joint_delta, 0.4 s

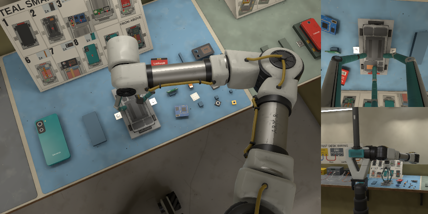R joints 73 47 -84 119 75 -89 10, 516 -154 28, 1 1 -100, 48 88 2, 51, tips 0 -34 199, 30 21 199, -22 13 197. Torso joints 359. Base. Camera 115 -80 993, 33 -14 -93, -42 -91 -1

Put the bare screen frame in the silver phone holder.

R498499498498497503499506t500497501i503498500m490506502 B500500500
